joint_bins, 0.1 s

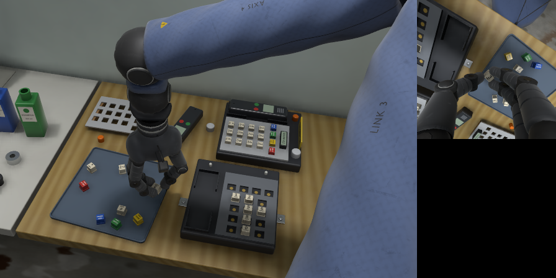R joints 119 15 -117 121 -62 14 73, 598 27 80, 2 -3 -100, -50 87 -3, 8, tips 0 -16 176, 15 15 178, -15 15 178. Torso joints 577. Base. Camera 63 -184 806, 69 13 -71, 25 -97 6

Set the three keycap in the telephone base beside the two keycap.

131 131 124 131 132 126 98 0 128 128 128 128 128 128 128 128 128 128 128 128 128
